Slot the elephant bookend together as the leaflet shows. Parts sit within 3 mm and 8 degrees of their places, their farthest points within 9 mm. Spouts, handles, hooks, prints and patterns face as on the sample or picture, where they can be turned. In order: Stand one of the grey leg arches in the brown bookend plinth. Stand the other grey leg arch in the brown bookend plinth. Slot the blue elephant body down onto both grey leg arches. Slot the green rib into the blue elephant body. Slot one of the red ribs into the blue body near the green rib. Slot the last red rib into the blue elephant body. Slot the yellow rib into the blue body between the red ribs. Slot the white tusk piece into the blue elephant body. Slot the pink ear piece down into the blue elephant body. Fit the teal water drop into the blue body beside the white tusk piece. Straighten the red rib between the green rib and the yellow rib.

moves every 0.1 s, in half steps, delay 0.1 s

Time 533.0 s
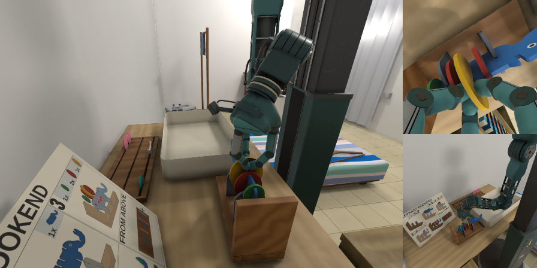C525 R525561336499600504584499554000t500494650i512507652m495503651e549527404

Ri472484479
Rt500512492i479488485m517490486
Rt500498498i493496495m502499496
Rt500489502i503502500m491505501
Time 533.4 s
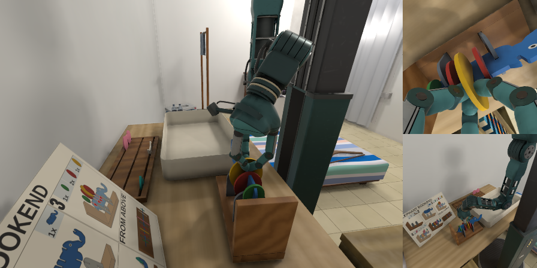C525 R525561336499600504584499554001t500493650i512507652m495503651e549527404

Rt500489503i504503501m490506502
Rt500490503i504502501m490506503
Ri503502501
Ri503502501m495503501
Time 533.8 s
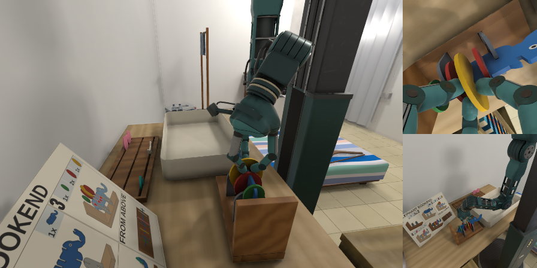C525 R525561336499600504584499554017t500483652i514508652m486508652e549527404

R499500498
R499490498t500498501i504502502
R499478498
R499466498i501501500m499500500
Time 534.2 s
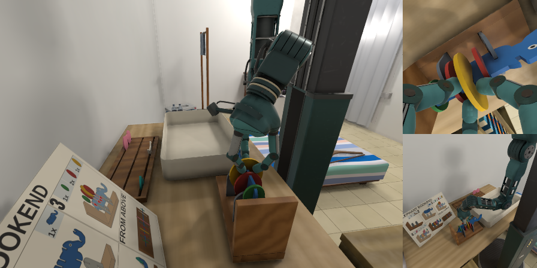C525 R525560336499600503584499554022t500481653i517510653m483510652e548527403

R501462496t500501499i499499499m501499500
R500474487
R501492483
R500508487
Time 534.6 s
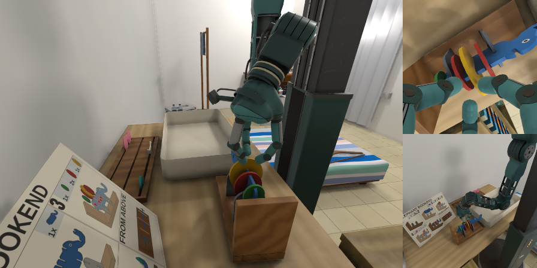C525 R525554334499600503584499554021t500481652i517510652m483510653e548526399

R499518496
R499524502
R501528504
R501528502i501501502
